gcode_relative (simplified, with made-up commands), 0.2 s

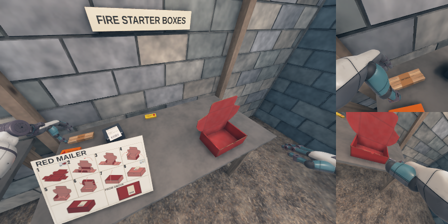R 473 -567 940, 0 1 -100, 100 6 0, 51, tips 75 112 85, 38 177 120, 6 189 125. L 639 741 859, 15 -30 -94, -90 -44 0, 90, tips 21 -2 153, 30 -113 154, 6 -113 154. Base. Camera 201 8 1456, 78 7 -62, 10 -100 0

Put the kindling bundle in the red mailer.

T1 G91 G1 X0.0 Y0.0 Z0.0 A0.0 B0.0 C0.0 S50.6
T2 G91 G1 X3.5 Y-4.7 Z-0.9 A0.0 B0.0 C0.0 S87.2
T2 M100 (thumb) -0.1 -1.9 0.0
T2 M100 (index) 0.0 3.4 0.1
T2 M100 (middle) 0.5 2.9 -0.1
